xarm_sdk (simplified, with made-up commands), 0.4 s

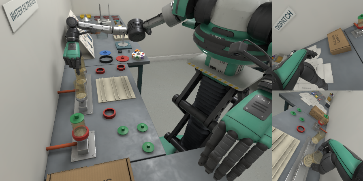R 511 -441 146, -2 -1 -100, 46 89 -1, 25, tips 15 19 124, 15 74 125, 6 45 62, -10 43 56, -22 42 51. L 440 270 287, 1 0 -100, -100 0 -1, 96, tips 15 12 123, 21 -106 124, 4 -106 125, -13 -107 122, -28 -104 102. Camera 714 330 585, -48 -64 -60, -82 57 3
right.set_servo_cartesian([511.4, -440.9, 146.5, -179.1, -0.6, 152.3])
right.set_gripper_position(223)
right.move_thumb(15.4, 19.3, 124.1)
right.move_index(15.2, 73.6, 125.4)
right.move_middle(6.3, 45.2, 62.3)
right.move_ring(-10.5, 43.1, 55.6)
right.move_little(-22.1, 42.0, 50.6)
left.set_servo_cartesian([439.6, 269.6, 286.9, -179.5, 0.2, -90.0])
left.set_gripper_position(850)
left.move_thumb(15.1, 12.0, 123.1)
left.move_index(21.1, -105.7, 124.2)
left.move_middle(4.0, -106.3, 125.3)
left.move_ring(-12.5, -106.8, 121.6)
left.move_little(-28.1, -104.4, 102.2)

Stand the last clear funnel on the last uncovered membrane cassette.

right.set_servo_cartesian([509.8, -441.4, 144.8, -179.8, 0.4, 152.2])
right.set_gripper_position(89)
right.move_thumb(16.0, 27.7, 123.2)
right.move_index(15.8, 65.8, 124.3)
right.move_middle(6.4, 44.4, 63.0)
right.move_ring(-10.7, 43.4, 55.5)
right.move_little(-21.6, 42.0, 50.5)
left.set_servo_cartesian([439.6, 269.7, 287.0, -179.5, 0.2, -90.0])
